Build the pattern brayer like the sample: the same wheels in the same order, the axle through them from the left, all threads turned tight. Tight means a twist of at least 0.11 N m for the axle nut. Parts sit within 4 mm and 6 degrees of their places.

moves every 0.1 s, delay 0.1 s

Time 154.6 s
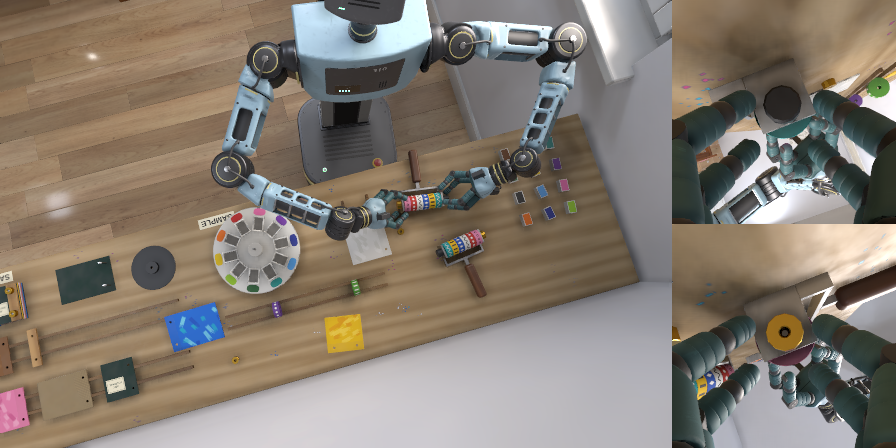C583 R546777297578556526490469595034t518475631i519525631m481525631r481475631e433741315 L581776305421556474509469406034t519525631i519475631m481476631r481525631e643733392

R498498512448500494500 L500500490552500504500
R498499513450499494500 L499501491551500504500
R500500513454498494500 L499501492547500504500
R501500512458498495500 L497502493543500503500
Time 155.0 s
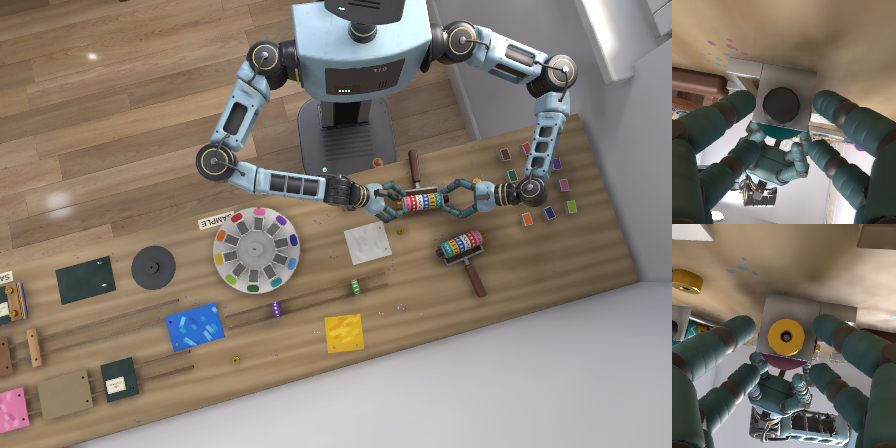C583 R545777299581558492491525596034t518475631i519525631m481525631r481475631e426734317 L582776302418557506510524404034t519525631i519475631m481476631r481525631e639739374

R503500509463499495500 L496502494537500503500
R503500506468500495500e498536510 L494503496531500503500
R503499503478501497500 L495502498521500502500
hold
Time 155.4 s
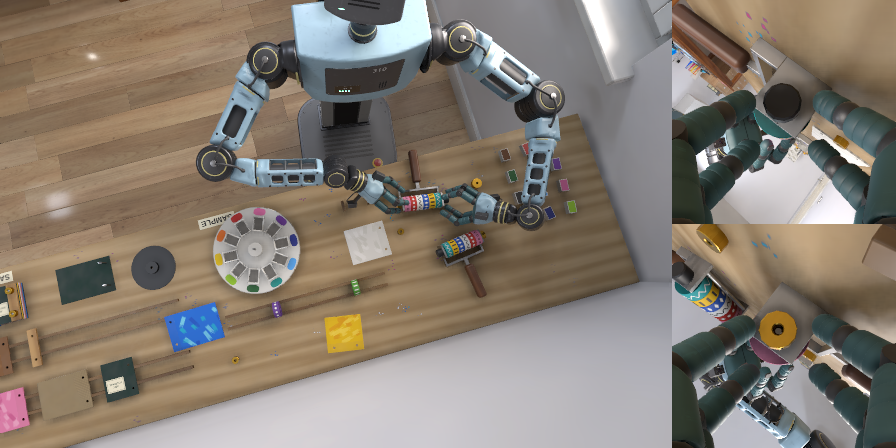C583 R546777302585545471492565575034t518475631i519525631m481525631r481475631e424746321 L581777300416545530508566425034t519525631i519475631m481476631r481525631e631743359

hold
R500499501498500499500
R499500501
hold
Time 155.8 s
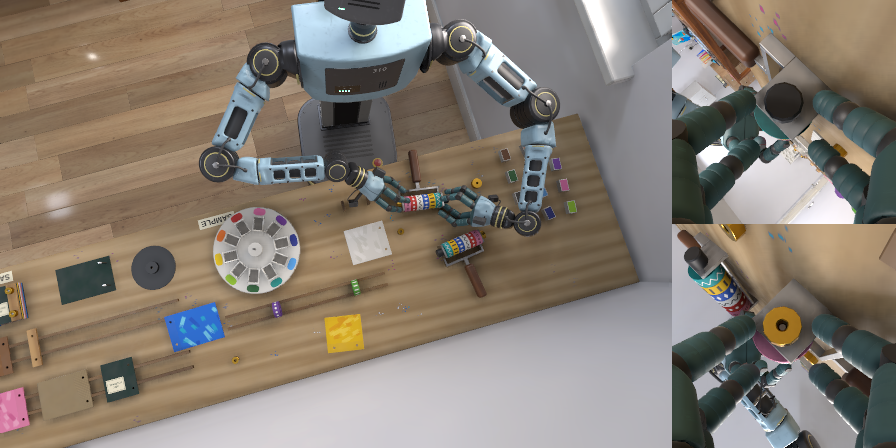C583 R547777302585542467493571570034t518475631i519525631m481525631r481475631e424747321 L580777300415542533508571430034t519525631i519475631m481476631r481525631e630744358

hold
hold
R500500499500499500500t500505500i500495500m500494500r500505500 L500499501500499500500t500494500i500506500m500505500r500495500
R500500498500498500500t500510500m500490500e500500500 L501499501500498500500t500490500i500510500m500509500
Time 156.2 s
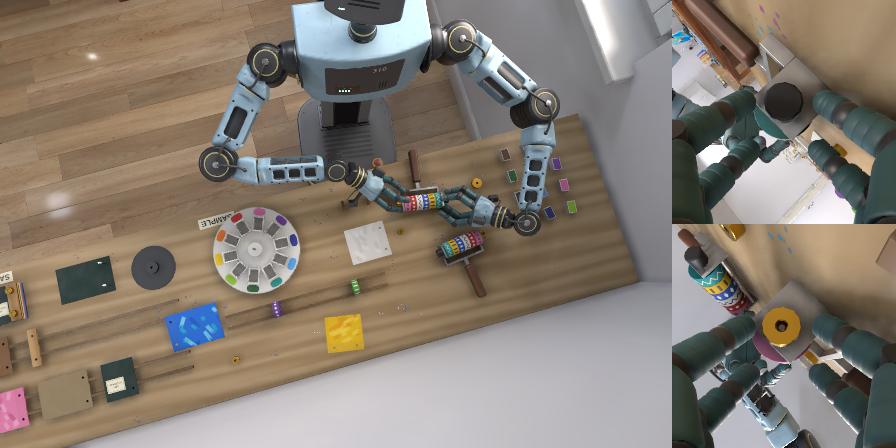C583 R547777302585541467493571570034t518475631i519525631m481525631r481475631e424747321 L580777300415542533508571430034t519525631i519475631m481476631r481525631e630744358

Rt500504500i500495500m500495500r500505500e500503501 Lt500495500i500505500m500504500r500495500
Rt500504500i500495500m500495500r500505500 Lt500495500i500505500m500504500r500495500
R500500501500499500500t500499500i500495500m500497500r500505500 Lt499500500i500500499m500503500r500495500
Rt500501500i500499500m500499500r500501500 L499500501t500495498i500508497m500507498r500493498
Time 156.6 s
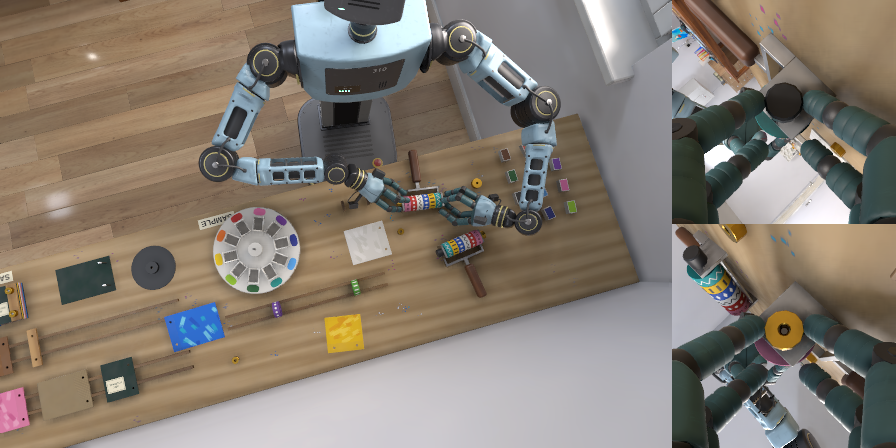C583 R547777302585541469492571570021t518481631i519519631m481517631r481482631e424748322 L580777300415542532509571430021t519519631i519481631m481483631r481518631e631744359

Rt500511496i500484494m500484494r500516494 Lt500483493i500526489m500523490r500477490
Rt500521491i500471485m500472485r500528485 Lt500474487i500538478m500534479r500466479
Rt500525488i500465479m500467480r500532480 Lt500474486i500539476m500530480r500469479
R499499501501500500500t500518492i500473486m500484491r500515491 L500499502498499500500t500475487i500537478m500522485r500477485
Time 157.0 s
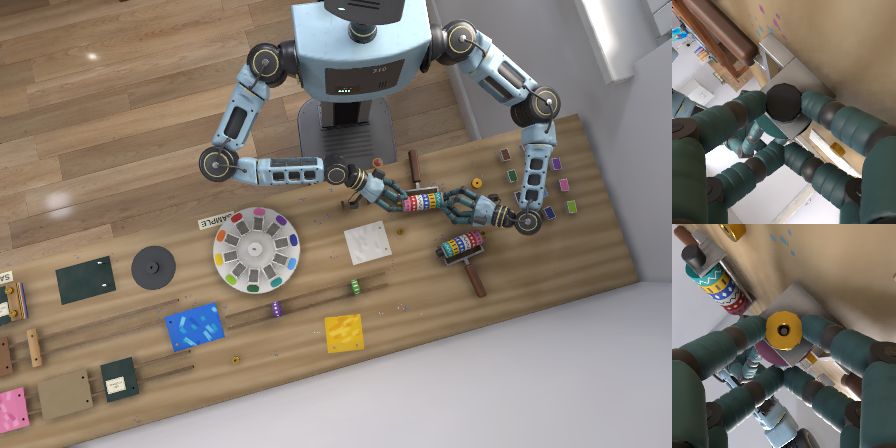C583 R547777302586541469491571570017t518483630i519517631m481505627r481494627e424748321 L580777300415542531509571430017t519516630i519483631m481495626r481505626e631744359

R499498500507500501500t500515494i500477489m500489494r500510494 L500498503492499499500t500477489i500534481m500519488r500480488
R499497499515500502500t500512495i500481492m500492496r500507497 L499497504485500498500t500478490i500533482m500518489r500481489
R500496497522500503500i500482492m500493496r500506497 L499496505478500497500t500479491i500532483m500517490r500482490
R499496496527500504500t500514494i500478490m500489494r500510495 L499496506473500496500t500480491r500483490
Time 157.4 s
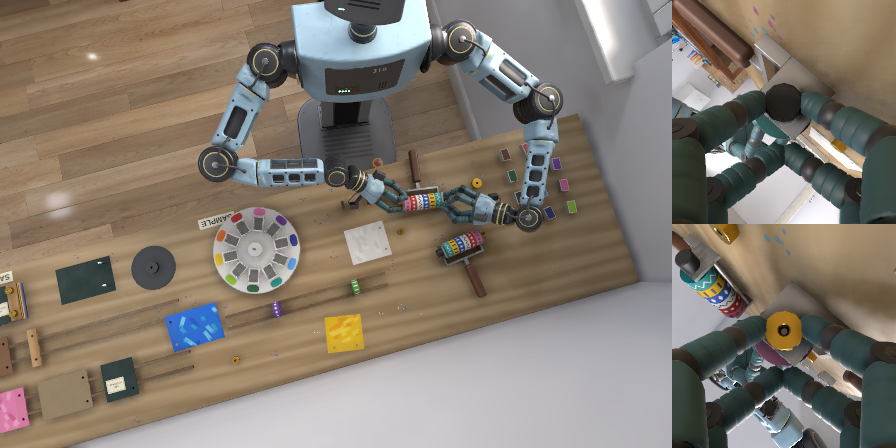C583 R547777302585545473490564576017t518483630i519517630m481505627r481494627e424746321 L580777300415545527510564424017t519516630i519483631m481495626r481506627e633743361

R500496495532500504500t500517493i500474487m500486492r500514492 L499496507468500496500i500531484m500516491
R499496493536501505500t500520491i500470484m500482489r500518489 L499496508463500495500t500481492i500530485m500515492r500485491
R500497491540501506500i500471484 L499497509459500495500i500529486
R500497490544501506500r500517490 L498497509456500494500m500514492r500486492
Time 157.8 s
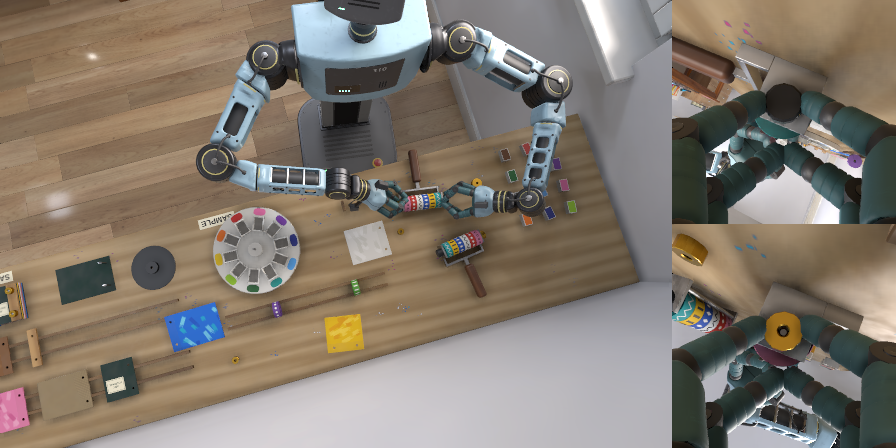C583 R547777300583555491488534593017t518483630i519516630m481505626r481495626e426734317 L580776302417556509512533406017t519516630i519483631m481495626r481506627e638740371

R500498491546500506500i500472485m500483490 L498498510455500494500
R500499491547500505500 L498500510454501494500t500482493i500528487m500513493r500487493
R500500492545500505500 L499501510455501494500i500527487
R500500493543500505500 L499502510457500494500t500483493
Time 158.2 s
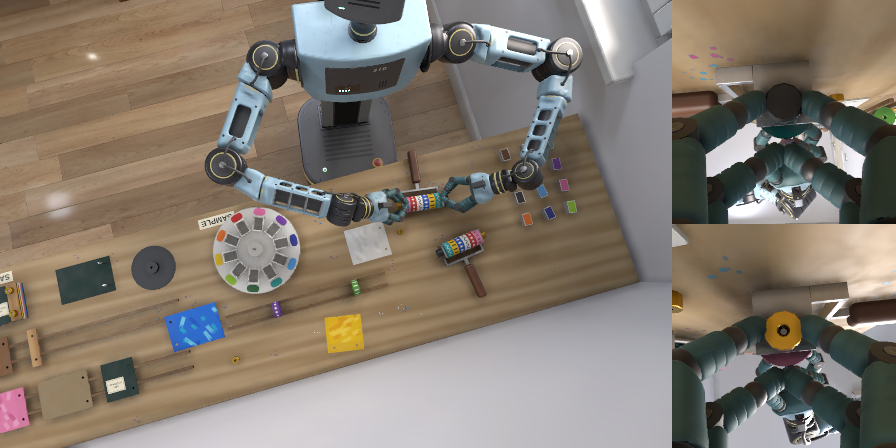C583 R547776298579558519488485598017t518483630i519516630m481505626r481495626e432736315 L580776304421558480513484402017t519517630i519483631m481495627r481506627e642736386

R500501495539500504500 L499502509461500495500i500526488m500512494r500488494
R500501495535500504500 L499503508465500495500
R500502496530500504500 L499503507470500496500m500511494r500489494
R500502497526500503500 L499503506474500496500t499484494i500525489
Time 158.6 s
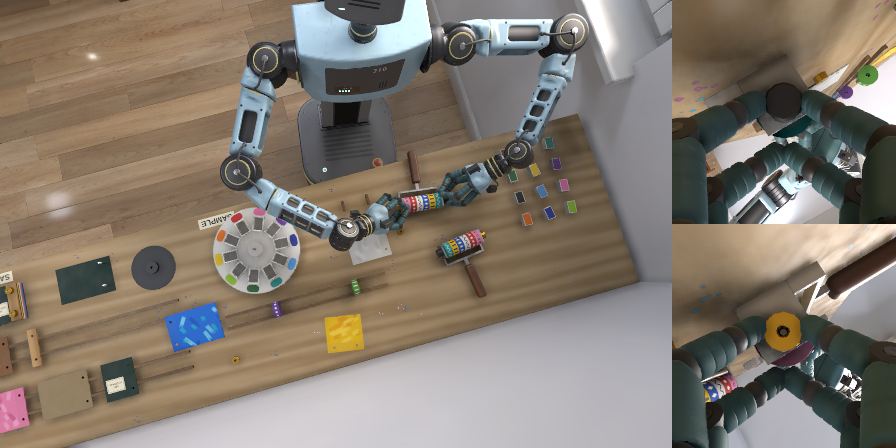C583 R548777296576549542489445583017t518483630i519516630m481506627r481495626e440742313 L579776306424549458510445417017t519517630i519483631m481495627r481506627e643729399

R499501499518500502500 L500502504482500497500
Lm500510495
hold
Lt500485494i500524489r500490495
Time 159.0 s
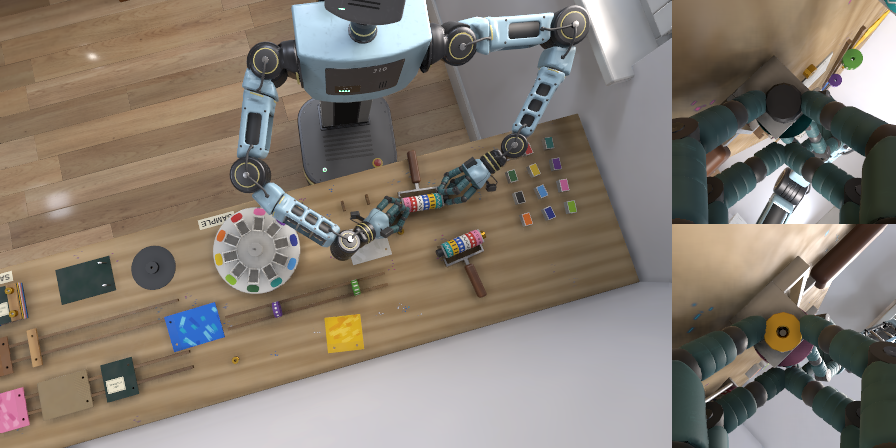C583 R548777295575541551490430571016t518483630i519516630m481506627r481495626e445745313 L579777306425542449509430429017t519517630i519483631m481495627r481506627e642726403

hold
Lt500485495i500523490m500509496
Rt500515494i500479490m500487493r500512494 Lt500489496i500518493m500507497r500493497
R499500500t500505498i500492497m500495498r500504498 Lt500496499i500506498m500502499r500498499
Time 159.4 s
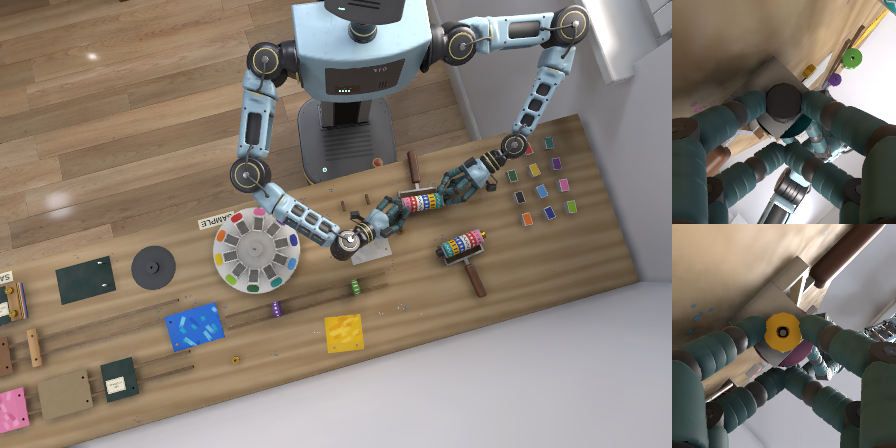C583 R548777295575541551490430570016t518483630i519516630m481506627r481495626e445745313 L579777306425542449508429430018t519517631i519483631m481495627r481506627e642726403

Rt500499500i500501500m500501500r500499500 Lt500501500i500499500m500499500r500501500
Rt500497500i500503500m500503500r500497500 Lt500503500i500497500m500497500r500503500
Rt500496500i500505500m500505500r500496500 Lt500505500i500495500m500495500r500505500
Rt500493500i500508500m500513502r500488502 Lt500508500i500492500m500487502r500513502
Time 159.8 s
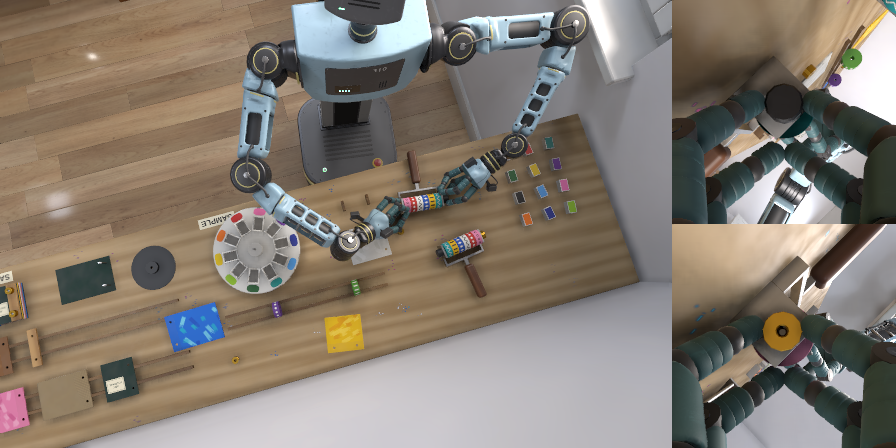C583 R548777295575541551491430570022t518480630i519518630m481508627r481492627e445745313 L580777306425542449508429430023t519519631i519480631m481492627r481508628e642726403

Rt500493500i500508500m500514503r500486503 Lt500505500i500495500m500486503r500514503
Rt500497500i500504500m500512503r500487503 Lm500488503r500512503
Rt500500501m500508503r500491503 Lm500492502
Ri500500501 Lm500495501r500504501
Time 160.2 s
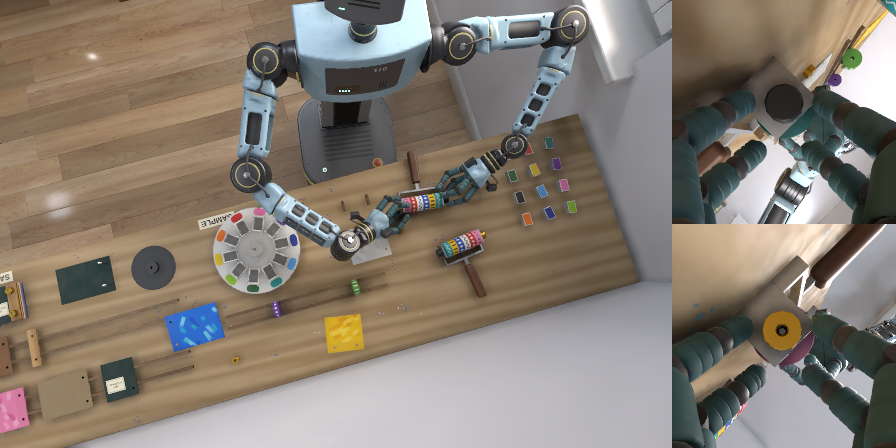C583 R548777295575541551491430570035t518474630i519525630m481521630r481479630e445745313 L580777306425542449508429430034t519525631i519475631m481479630r481522630e642726403

Rm500503501
hold
R499499501499500500500r500499500 L499499501501500500500r500501500
R497498502491500499500 L501498500508500501500
R495497504483500498500 L502497499517500502500
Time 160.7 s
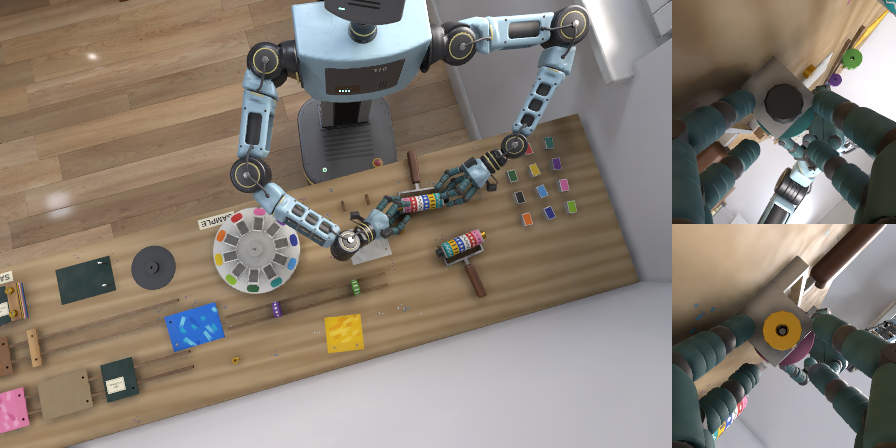C583 R548777295575542551491430571034t518475631i519525631m481525631r481476631e445745313 L580777306425543449508430429034t519525631i519475631m481476631r481524631e642726403

R494496505474500497500 L503496497526500504500
R494496506467500496500 L503496495533499504500
R495496507461500495500 L503496493539499504500
R496496509456500494500 L502497492545499505500
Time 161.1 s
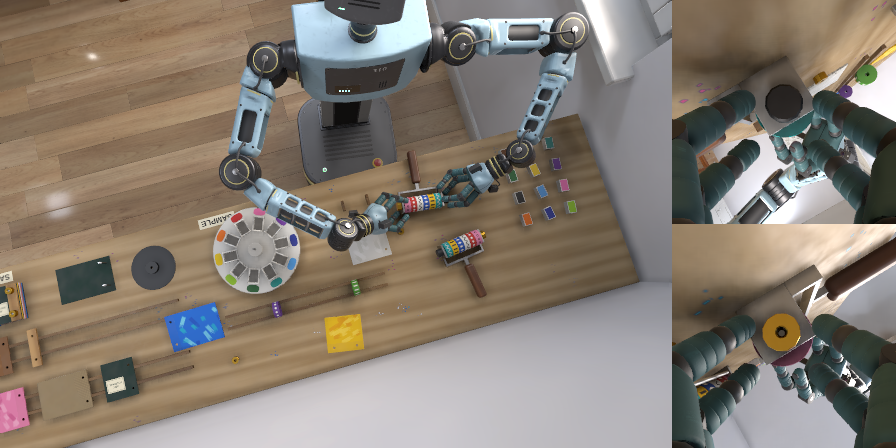C583 R546777296577552538489453587034t518475631i519525631m481525631r481475631e439742313 L581776306423552462511452413034t519525631i519475631m481476631r481525631e643728399

R497497510451500494500 L501498491549499505500e495525447
R498498511449500494500 L501498490552499506500
R498499512449500494500 L500499491551500505500
R498499513451499493500 L500500491550500505500
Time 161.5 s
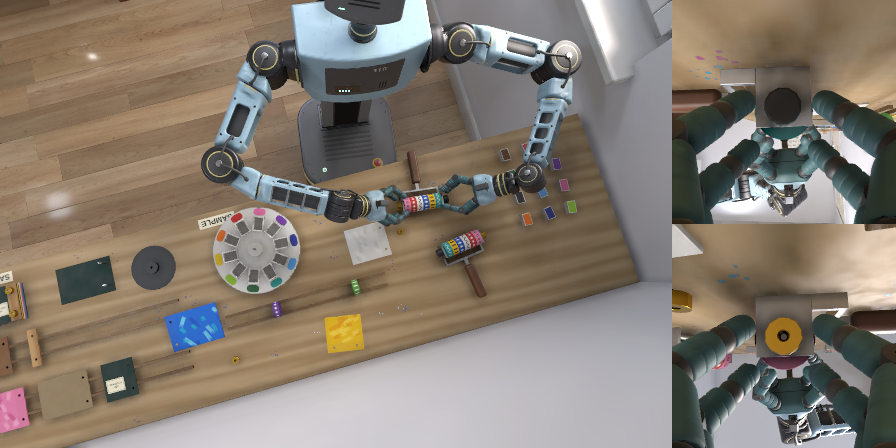C583 R546777298580560507489504599034t518475631i519525631m481525631r481475631e430735316 L581776303419558491513504401034t519525631i519475631m481476631r481525631e642736385

R499499514455498493500e485515509 L499502492546500505500
R500499513459497493500e487540512 L498502493542500505500
R502500509463499494500e491551513 L495503495537500504500
R503500505467500495500e496545512 L494502495531500503500
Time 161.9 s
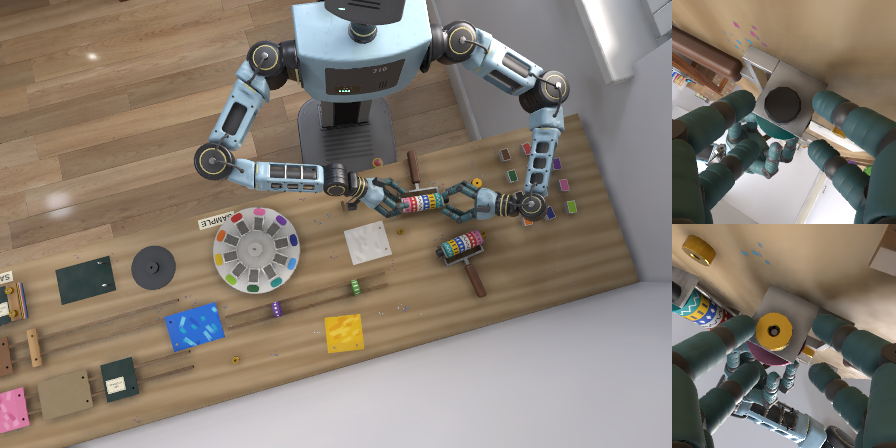C583 R546777301584551481488551585034t518475631i519525631m481525631r481475631e425735318 L582776301416550519511552415034t519525631i519475631m481476631r481525631e636742368

R503500503477501496500e499532509 L495502497522500502500
hold
R500499501494501499500
hold
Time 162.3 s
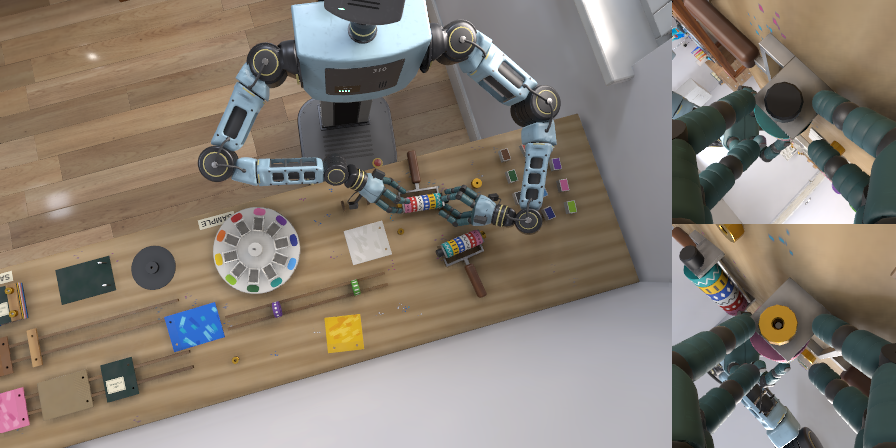C583 R547777302586542469491570571034t518475631i519525631m481525631r481475631e423747321 L580777300415542531510571430034t519525631i519475631m481476631r481525631e631744359

hold
hold
R500500498500498500500t500505500i500494500m500495500r500505500 L499500501500498500500t500496500i500505500m500504500r500495500
R501500496500496500500t500506500e499498499 L500500501500497500500t500490500m500509500
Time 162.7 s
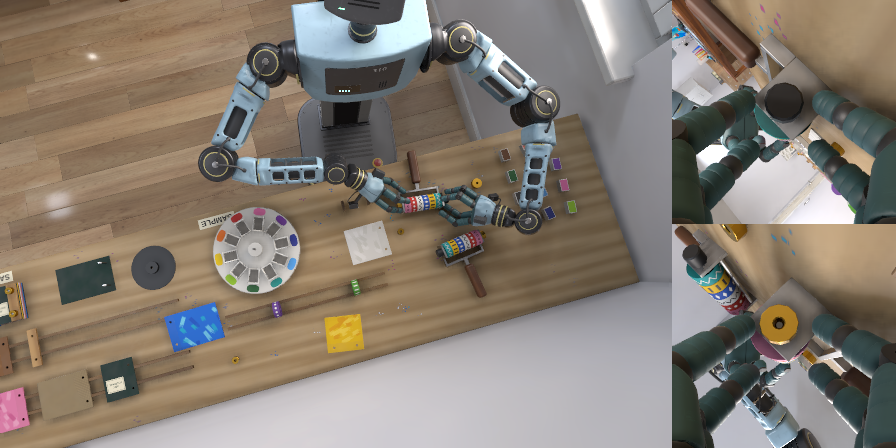C583 R547777302586542469491571570033t518476631i519524631m481524631r481476631e424747321 L580777300415542531510571430033t519524631i519475631m481476631r481524631e631744359

Rt500506500i500494500m500495500r500505500 L500500502500497500500t500493500i500505500m500504500r500495500
Rt500506500i500494500m500495500r500505500 Lt500495500i500506500m500504500r500495500
Rt500505500i500495500m500495500r500505500 Lt500501500i500505500m500504500r500495500
Rt500502499i500498499m500498499r500501499 Lt500499500i500502499m500501500r500499500
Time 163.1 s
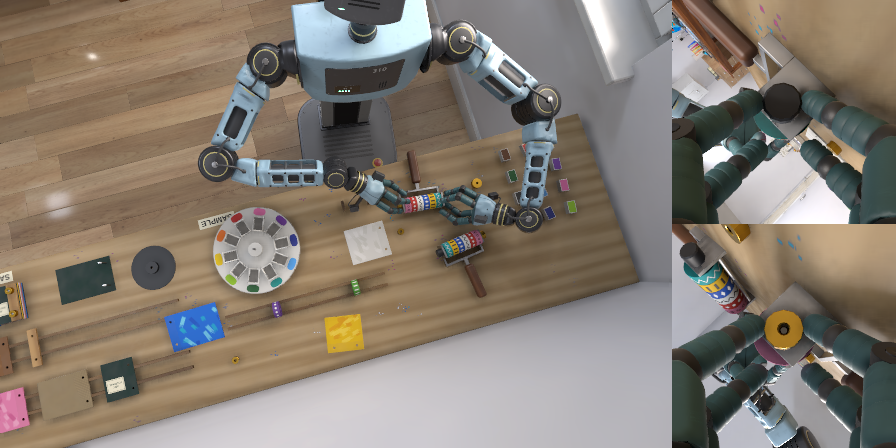C583 R547777301586542472489571570021t518482632i519519632m481519631r481481631e424747321 L580777300414542528512571430021t519518631i519480631m481481631r481519631e632744360

Rt500512495i500482492m500484493r500516493 Lt500488495i500518492m500517493r500484493
Rt500521490i500468483m500472485r500528485 Lt500476489i500532482m500530483r500470483
Rt500515493i500476489m500481491r500519491 Lt500472485i500538476m500535477r500465477
R499499501501500500500t500510496i500482493m500495498r500504499 L499499501498500500500t500475487i500536479m500523485r500477485
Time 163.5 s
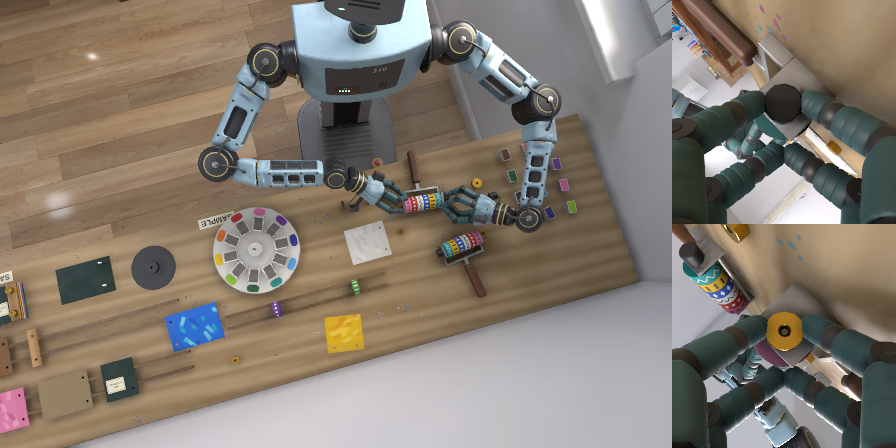C583 R547777301586542472488571570017t519484630i519517631m481506626r481495626e424747321 L580777300414542528512571430017t519516630i519482630m481495626r481506626e632744361

R499498500507500501500t500511495i500480491m500494497r500505498 L499498502492500499500t500476488i500535480m500521487r500479487
R499497499514500502500 L499497503485500498500t500477489i500534481m500520488
R500496497522500503500 L499496505478500496500m500519488r500480488
R500496496527500504500t500513496i500479491m500492497r500507497 L499496506473500495500t499478490i500533483m500519489r500481489
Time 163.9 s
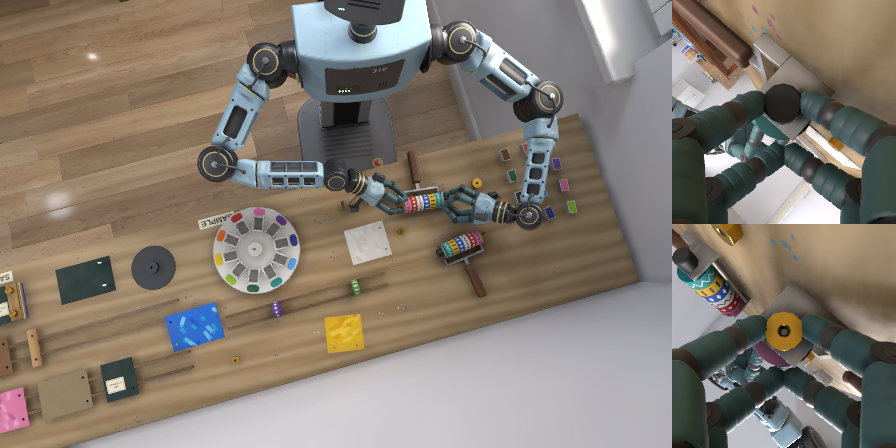C583 R547777301586545476487564576017t519483630i519517631m481506626r481494626e424745320 L580777300414546524512564424017t519516630i519482630m481495626r481505626e633744362

R500496494532500505500t500516494i500475488m500488494r500511494 L499496507468500495500i500532483m500518489
R500496493536501506500t500519492i500471485m500484491r500515491 L499496508464500494500t500479491i500531484m500517490r500482490
R500496491540501507500t500521490i500470483m500482489r500517490 L498496509459500494500r500483490
R500496491544501508500t500520491i500471484m500483490r500515491 L498497510457500493500t500480491i500530485m500516491
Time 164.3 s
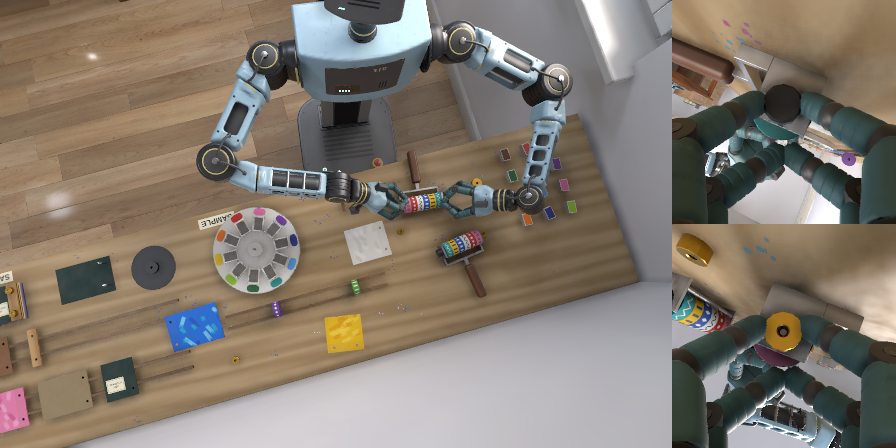C583 R547777299583555494485534593017t519483630i519516630m481506626r481495626e427733317 L580776302417556506516533407017t519516630i519482630m481495626r481506627e638741372

R500497491546500507500t500519491i500472485m500484491r500514492 L498498510455500493500t500481492i500529486m500515492r500484491
R501498492547500507500t500519492m500485492 L498500510454501492500i500528487m500514492r500485492
R501499493545500506500 L499501510455501492500t500482492i500527487r500486492
R500500494542500506500i500473486r500513493 L499502510458500493500t499482493m500513493r500487493
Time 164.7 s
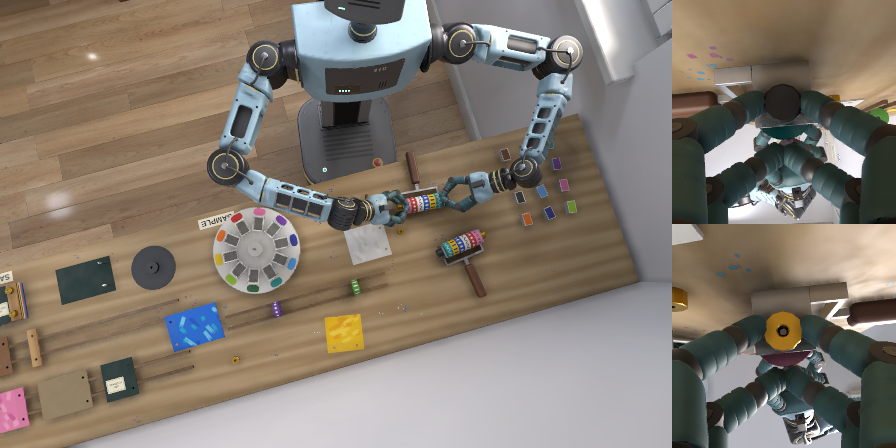C583 R548776296578558522484485598017t519483630i519516630m481506626r481495626e433736314 L579776304422558478516484403017t519516630i519482631m481495626r481506627e642735388

R500501494538500506500 L499502509462500494500t499483493i500526488m500512493
R500502495535500505500 L499503508466500494500r500488493
R500502496530500505500t500516493i500477489m500489494r500509495 L499503507470500495500
R500502497526500504500t500514495i500480491m500492496r500506497 L499503506474500495500i500525489m500511494r500488494
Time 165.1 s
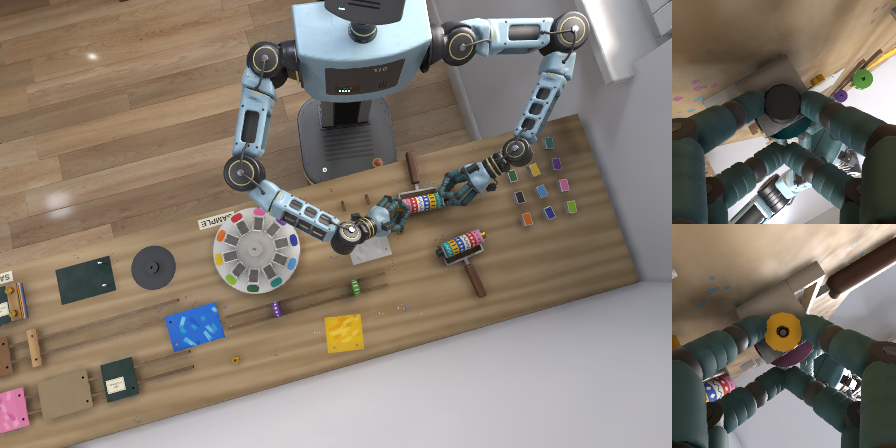C583 R548777295575549545486445582016t519483630i519516630m481506627r481495626e442741312 L579776306425549455513445418017t519516630i519482631m481495626r481506627e643728400

R499501498518500503500t500512495i500482492m500494497r500504498 L499502504482500497500
Rt500514495i500479491m500491496r500507497
Ri500480491m500492496r500507497
R499499501
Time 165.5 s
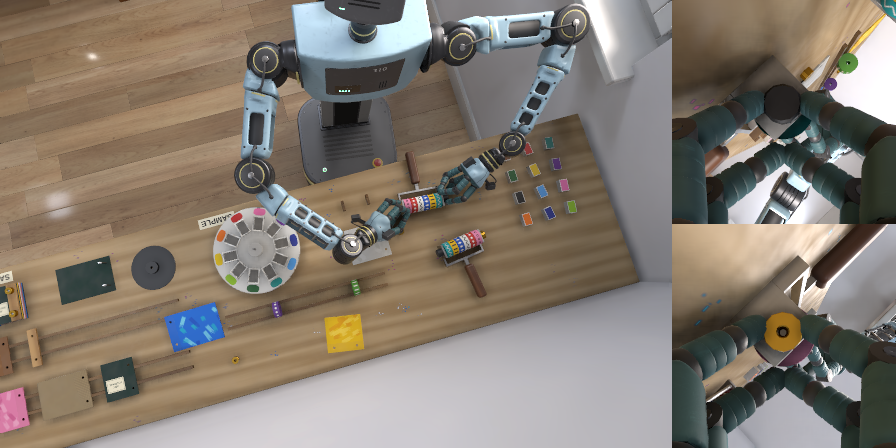C583 R548777294573542554488430570017t519483630i519516630m481506627r481494626e448744312 L579777306427542446511430430017t519516630i519482631m481495627r481506627e642726404

Rt500516494i500477490m500489495r500510495 L500500501t500484494r500489494
Rt500517493i500475488m500487493r500512494
Rt500518492i500474487r500513493 Li500525489m500510495
Ri500475488r500512494 Li500524489
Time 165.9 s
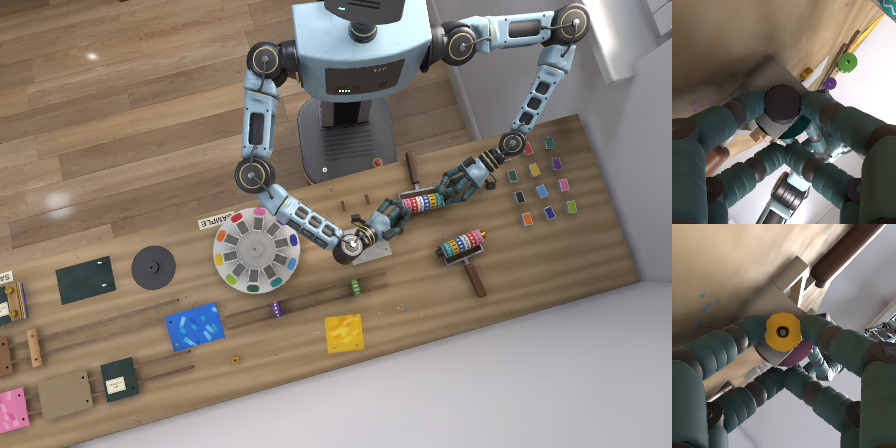C583 R548777294573541554488429570017t519483630i519516630m481506627r481495626e448744312 L579777306427542446511430430017t519516630i519482631m481495627r481506627e642726404

Rt500517493m500488493r500511494 Lt500485494
Rt500516493i500476488 Li500523490r500490495
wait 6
Rt500513495i501481491m500490495r500509495 Lt500489496i500517493m500507496r500493496
Rt500504499i500493498m500497499r500503499 Lt500496499i500506498m500502499r500498499
Rt500499500i500501500m500501500r500499500 Lt500501500i500499500m500499500r500501500
Rt500497500i500503500m500503500r500497500 Lt500503500i500497500m500497500r500503500
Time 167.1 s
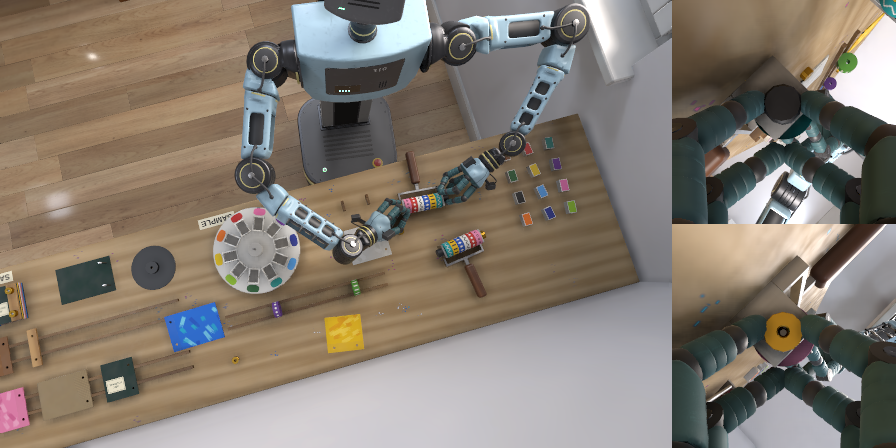C583 R548777294573541554488429570017t519483630i519517631m481506627r481494626e448744312 L579777306427542446511430430018t519516630i519482631m481494627r481507627e642726404

Rt500496500i500505500m500505500r500495500 Lt500505500i500495500m500495500r500505500
Rt500493500i500508500m500512502r500487502 Lt500508500i500492500m500487502r500512502
Rt500493500m500514503r500486503 Lt500506500i500495500m500486503r500513503
Rt500497500i500504500m500512503r500488503 Lt500503500i500498500m500487503r500512503
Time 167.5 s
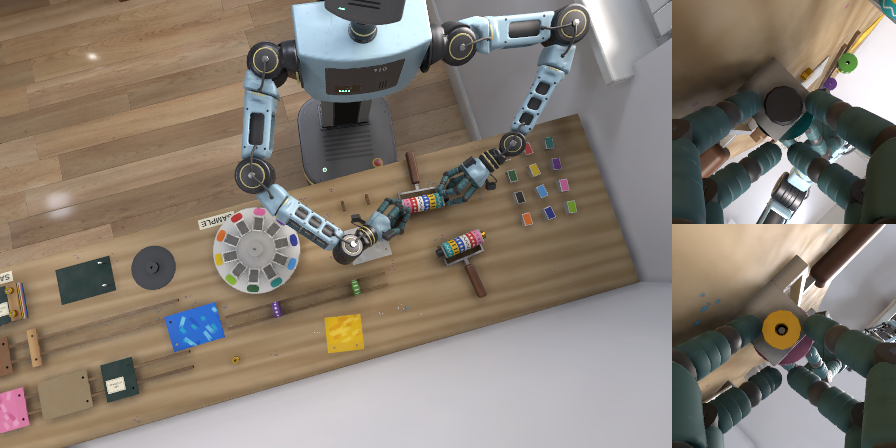C583 R548777294573542554489429570030t519476631i519523631m481514628r481486628e448744312 L579777306427542446511430430032t519524631i519475631m481486628r481514628e642726404

Rm500508502r500492502 Lr500508502
R499500501
R499500501498500500500m500503501r500497501 L499499501501500500500m500497501r500503501
R497499502491500498500 L500498500508500501500
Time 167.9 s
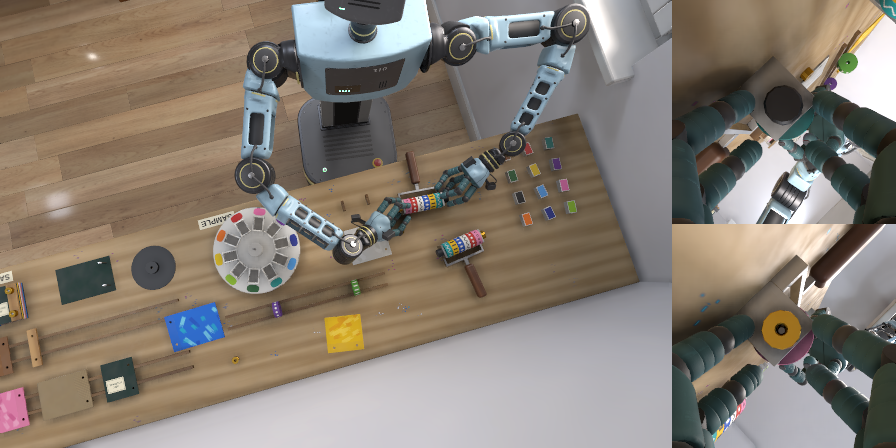C583 R548777294573542554489429570034t519474631i519525631m481523630r481477630e448744312 L579777306427542446511430430034t519525631i519474631m481477630r481523630e642726404

R495497503483500497500 L502497499517500502500
R494495505474500495500 L503496497526500504500
R494495506467500495500 L504496496533499505500
R495496507461500494500 L504496494539499506500
